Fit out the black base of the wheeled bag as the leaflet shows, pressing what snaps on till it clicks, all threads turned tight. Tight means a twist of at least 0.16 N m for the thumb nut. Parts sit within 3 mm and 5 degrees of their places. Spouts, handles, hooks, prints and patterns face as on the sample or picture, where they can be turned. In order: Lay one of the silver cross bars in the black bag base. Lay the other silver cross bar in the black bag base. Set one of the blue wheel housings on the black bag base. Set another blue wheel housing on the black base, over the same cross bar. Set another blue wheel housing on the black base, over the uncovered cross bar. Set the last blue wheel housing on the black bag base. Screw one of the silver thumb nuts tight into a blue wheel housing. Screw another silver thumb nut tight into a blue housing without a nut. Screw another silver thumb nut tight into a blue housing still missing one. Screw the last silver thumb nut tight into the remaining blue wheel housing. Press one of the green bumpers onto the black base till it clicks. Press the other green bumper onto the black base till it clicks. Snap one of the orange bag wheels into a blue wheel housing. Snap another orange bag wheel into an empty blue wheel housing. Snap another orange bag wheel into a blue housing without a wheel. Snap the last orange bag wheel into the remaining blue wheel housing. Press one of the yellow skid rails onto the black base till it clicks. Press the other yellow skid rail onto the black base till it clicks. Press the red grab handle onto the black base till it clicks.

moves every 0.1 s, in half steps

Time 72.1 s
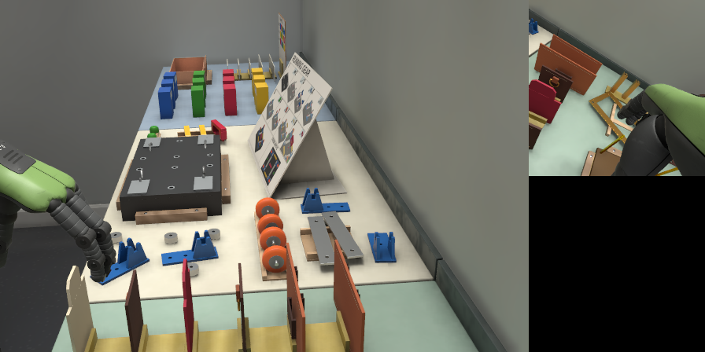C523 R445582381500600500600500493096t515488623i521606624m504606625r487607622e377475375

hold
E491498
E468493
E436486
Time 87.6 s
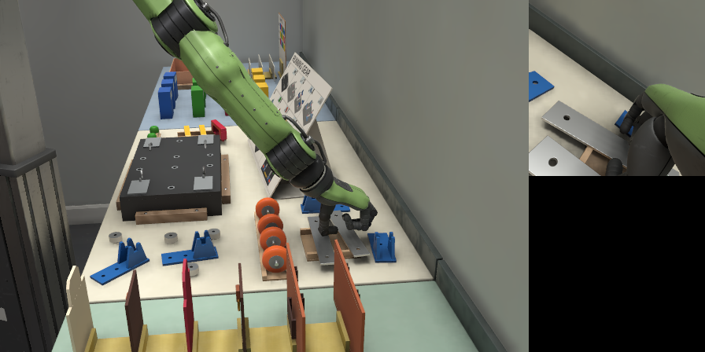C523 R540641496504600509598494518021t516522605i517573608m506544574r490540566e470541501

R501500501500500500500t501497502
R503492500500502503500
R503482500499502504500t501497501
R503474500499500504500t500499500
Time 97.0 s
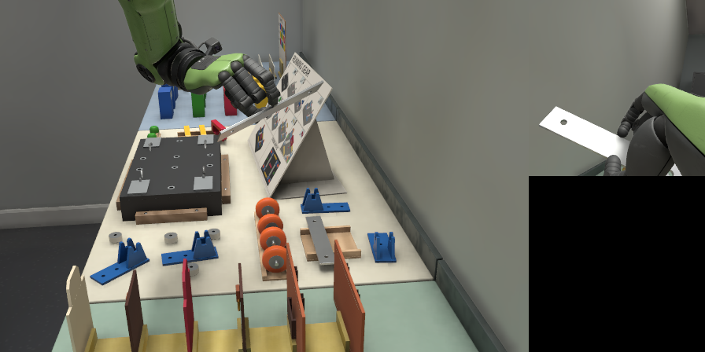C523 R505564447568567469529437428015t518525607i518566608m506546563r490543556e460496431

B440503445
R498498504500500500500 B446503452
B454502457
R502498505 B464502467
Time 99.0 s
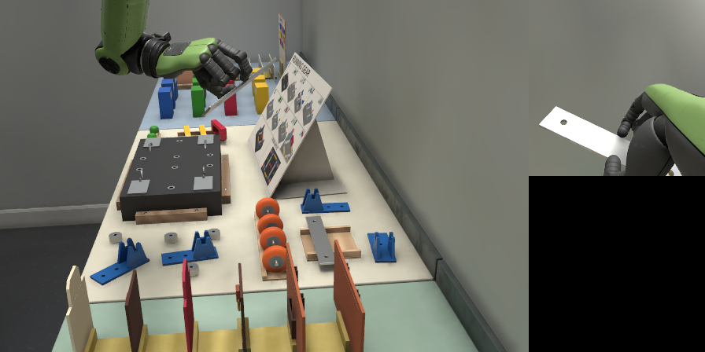C523 R494563480574567495552437442015t518525607i518566608m506546563r490543556e457496449

R499500499 B500501563
B499501555
B499501545
B499501534
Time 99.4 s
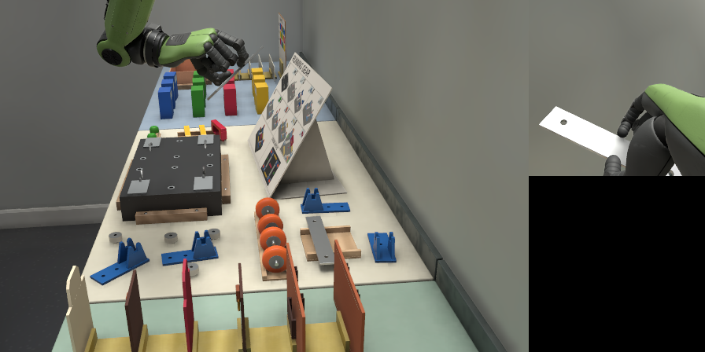C523 R491563507574567507561437452015t518525607i518566608m506546563r490543556e460496470

R501500497 B499501523
B499501511
R500500496
hold
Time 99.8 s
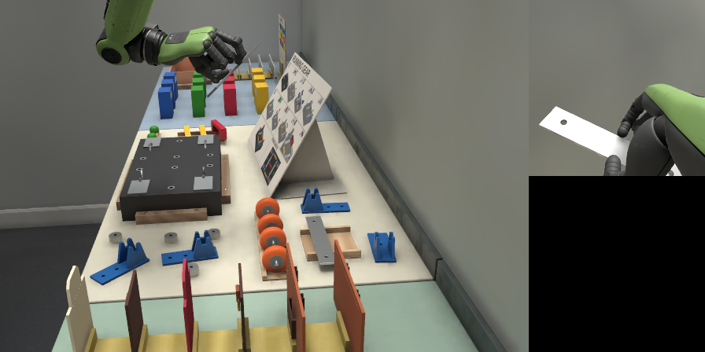C523 R490563513574566510563437455015t518525607i518566608m506546563r490543556e460496476

hold
hold
hold
R502504496506508501500 B500500500
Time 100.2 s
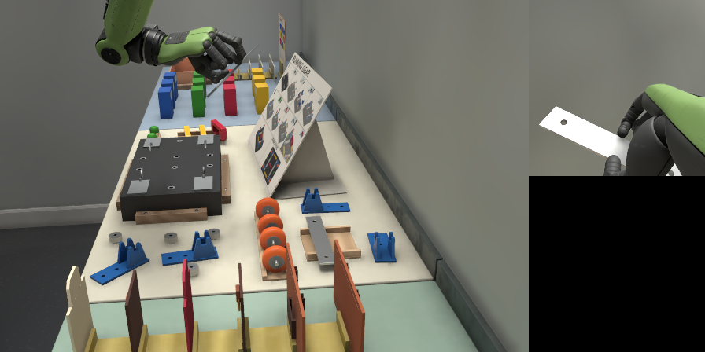C523 R490563513574566510563437455015t518525607i518566608m506546563r490543556e460496475

R504512491514516503500
R502532485526528508500
R495552484535540511500
R479572496539544518500
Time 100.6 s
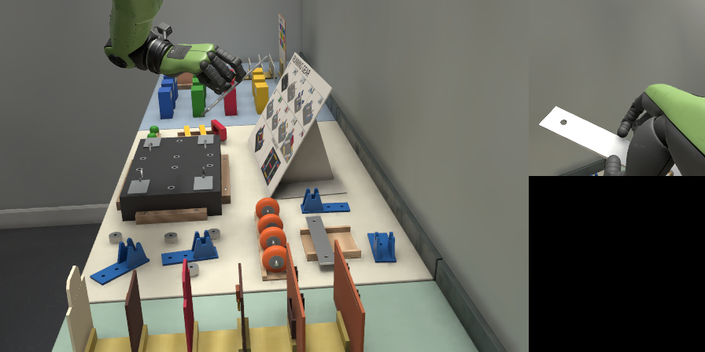C523 R490572510571570506552453429015t518525607i518566608m506546563r490543556e455509467

R463584516537542522500t499512494i502488495
R451586535534536524500
R444580546529528524500
R440570556526522524500
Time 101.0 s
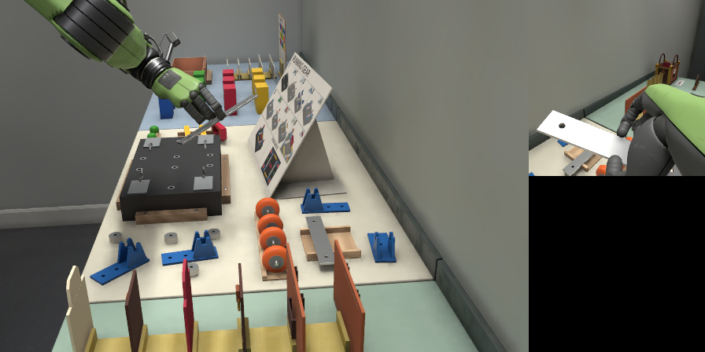C523 R479590517560580507537481409015t516526607i518567609m506546563r490543556e441534467

R439566561524520523500
R438560567521518522500
R437554569519516523500
R437550574516512523500
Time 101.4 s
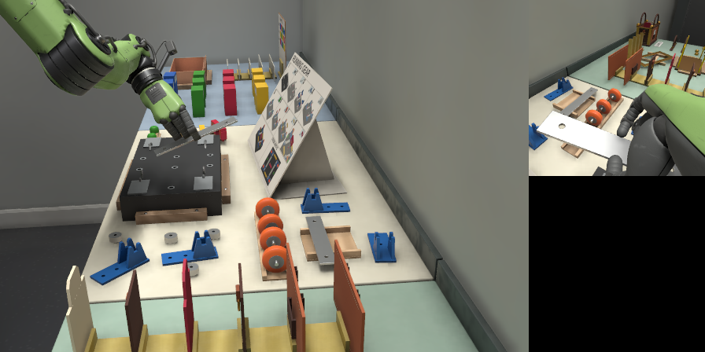C523 R465603532547587513526500404015t516526607i518567609m506546563r490543556e429549478

R436548575514512522500
R438546575509512523500
R442548573503512524500
R460556553493516523500
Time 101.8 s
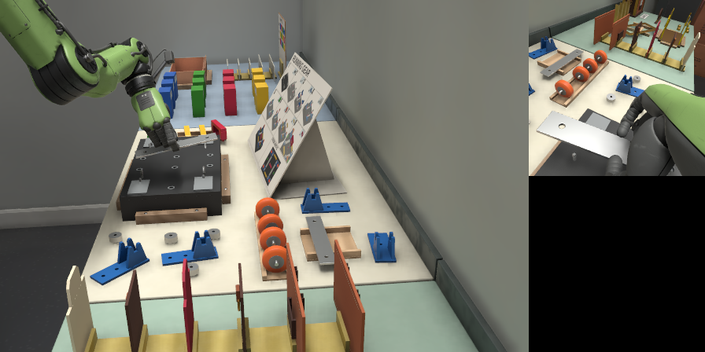C523 R452614547532594513516508402015t516526607i518567609m506546563r490543556e418557494

R477560528484518519500
R490548511483512515500
R492530502487508510500
R496512498
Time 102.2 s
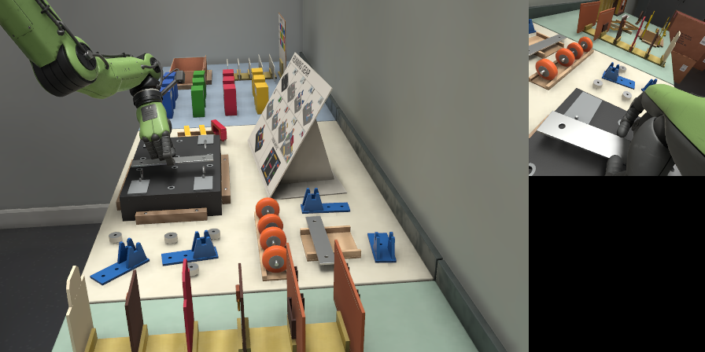C523 R450623549523597500507499400015t516526607i518567609m506546563r490543556e413558508

hold
hold
hold
R500500500499504498500
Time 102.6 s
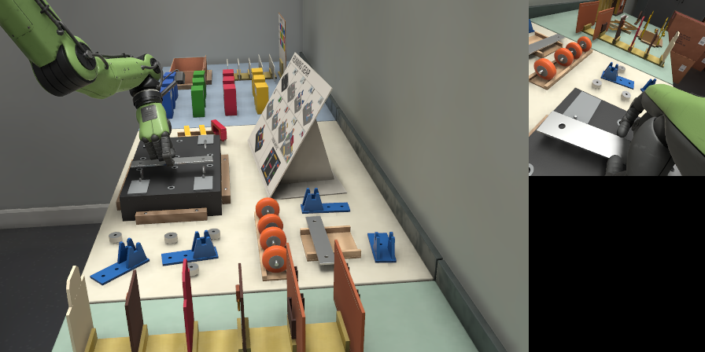C523 R450623549524597500507499400015t516526607i518567609m506546563r490543556e413558509

R499500498499508498500
R497498499496508498500t502511495
R499498498496508498500
hold
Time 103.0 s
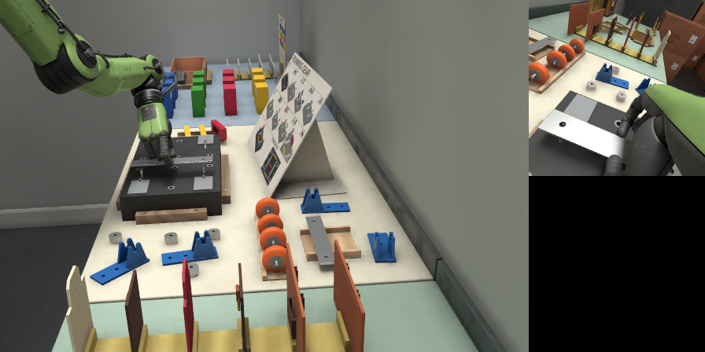C523 R450623548525597497500497400015t517526607i518567609m506546563r490543556e413557511

hold
hold
R499500498501496502500
R496500498501492502500
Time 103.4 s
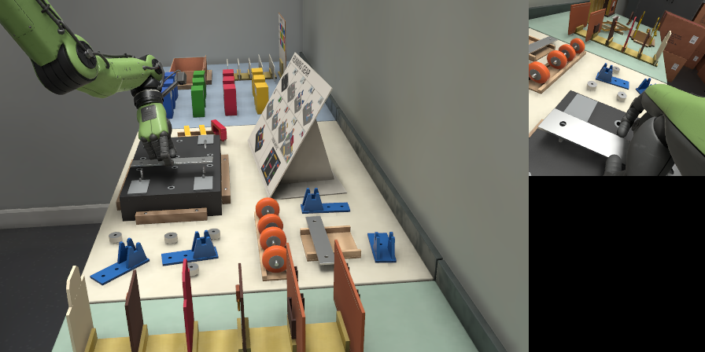C523 R450623548525597498502497400015t518526607i518567609m506546563r490543556e413557510

hold
R499498498
hold
hold
R501502502
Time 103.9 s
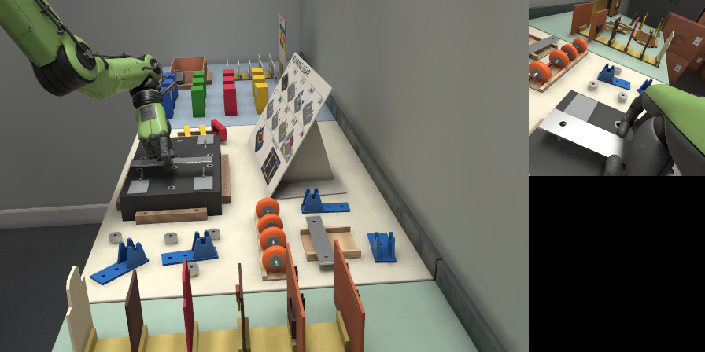C523 R449622548524597498504497400015t518526607i518567609m506546563r490543556e413558509

R501504502501498502500
R501508502
R500510500
R498512501
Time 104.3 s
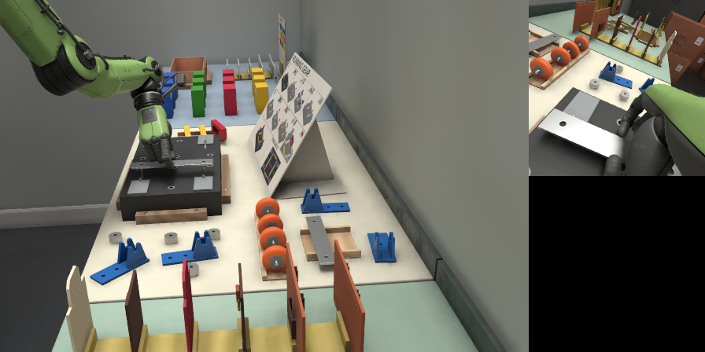C523 R450624548524597499505498400015t518526607i518567609m506546563r490543556e413558510

R498512501501500502500
R500512500
R500508500
R500506500
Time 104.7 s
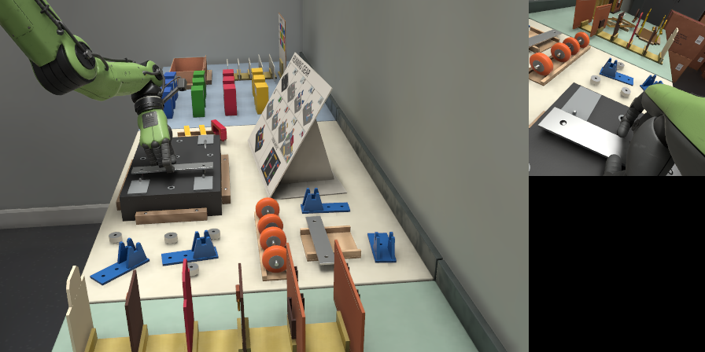C523 R450627548523597499505498400015t518526607i518567609m506546563r490543556e412558510

hold
hold
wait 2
R500502500
R500508500
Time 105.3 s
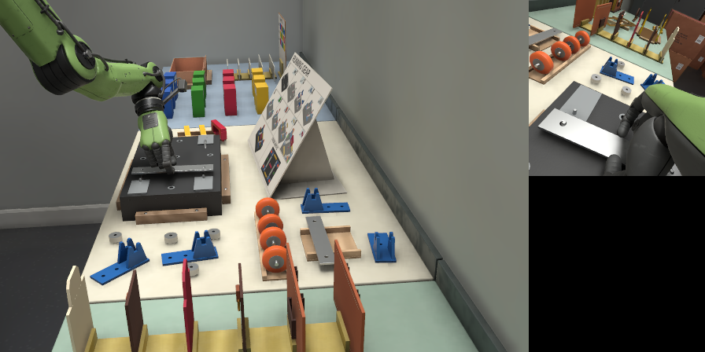C523 R450627548523597499505498400015t518526607i518567609m506546563r490543556e412558511

R498512501501500502500
R498512501i502487493
R500510500
R500506500
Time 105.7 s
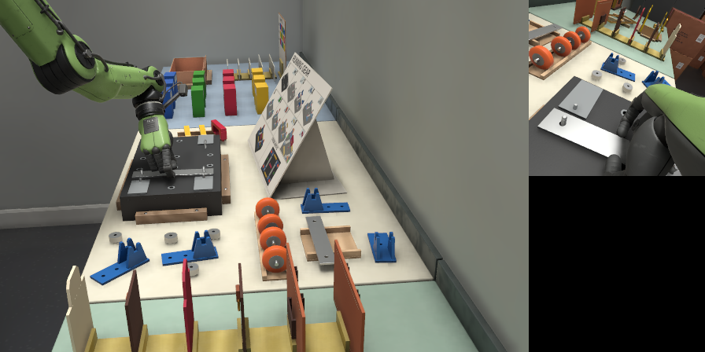C523 R450630548522598500505499400015t518526607i519567609m506546563r490543556e412558511

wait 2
Rt501508497i501490495
Rt500503499i500496499
Rt500499500i500501500
Rt500498500i500502500
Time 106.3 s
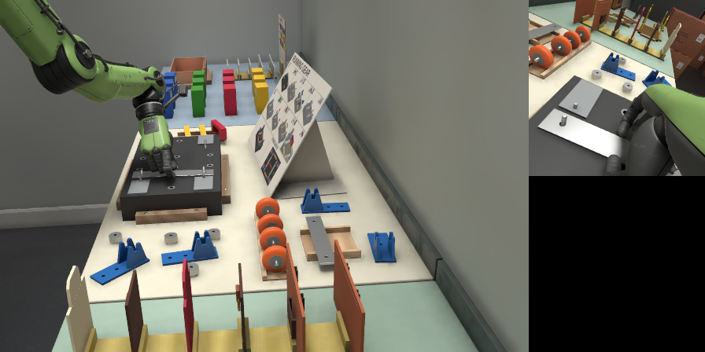C523 R449630548522598500505499400015t518526607i518567609m506546563r490543556e412558512

Rt500496501i500504500
Rt499495500i499507500m500499504r500499503
Ri499505499m500500506r500499505
Ri499503499m500500506r500499505
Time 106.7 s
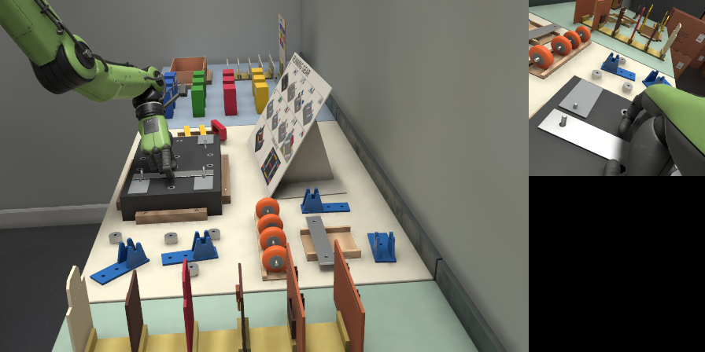C523 R449630548522598500505499400023t517521607i518573609m506545567r490542559e412558512

Ri499500499m500500505r500499505
Rm500499504r500499505
Rm500499504r500499504
hold
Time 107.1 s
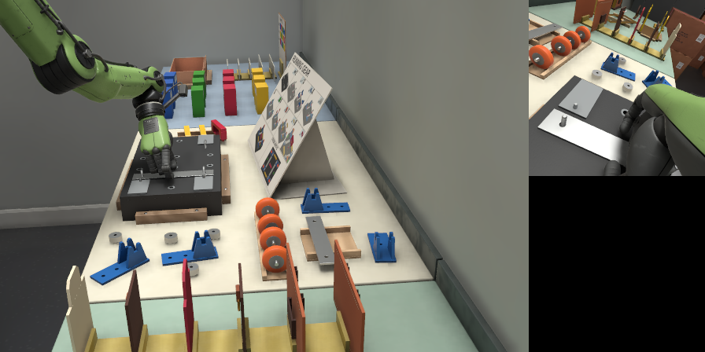C523 R449630548522598500505499400024t517520607i517573608m506544572r490541565e412558512

hold
R501490502503498498500
R503478501506496494500
R502458499509492492500
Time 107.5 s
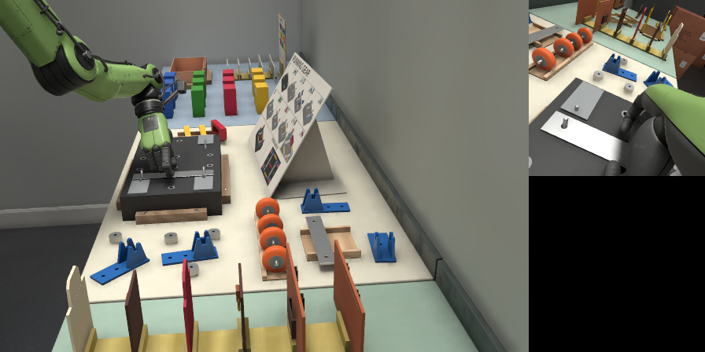C523 R450628549524597502506501400024t517520607i517573608m506544574r490540566e412558509

R497442495512490488500
R480440482516486488500
R464446468519484488500
R446458454519486493500
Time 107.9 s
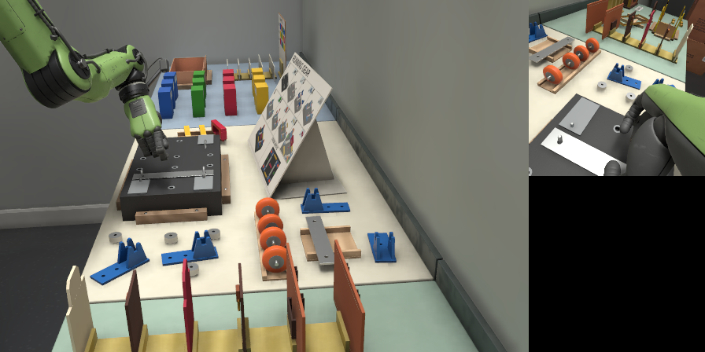C523 R446616546531594516516511402024t517520607i517573608m506544574r490540566e414559493

R438470449520488497500
R449480459514490501500
R467486473508494502500
R484494489
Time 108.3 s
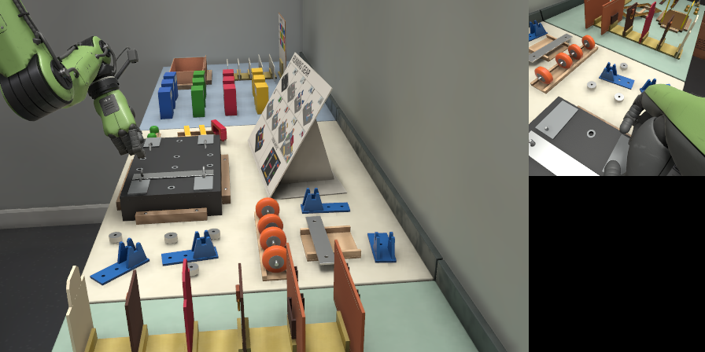C523 R436610537530591528524522405024t517520607i517573608m506544574r490540566e411559477

hold
hold
R500500500500500500500
hold
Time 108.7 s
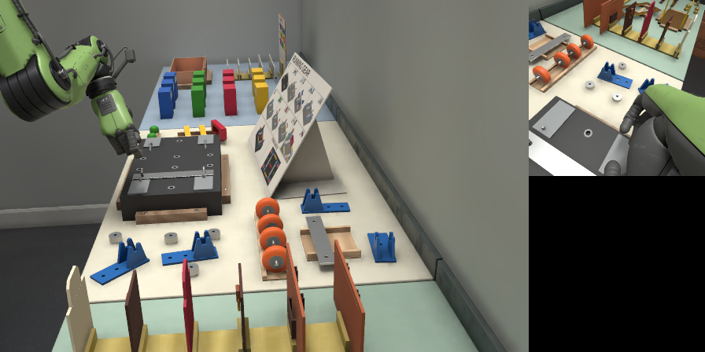C523 R435610537530591528523522405024t517520607i517573608m506544574r490540566e411559476

B500500493
B500500481
B500500466
R501500497 B500500454
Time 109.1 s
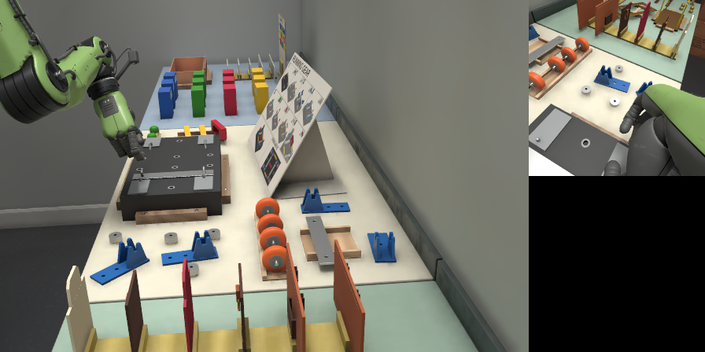C523 R438610532531591527519522404024t517520607i517573608m506544574r490540566e411559472

B500500443
B500500434
B500500428
B500500425
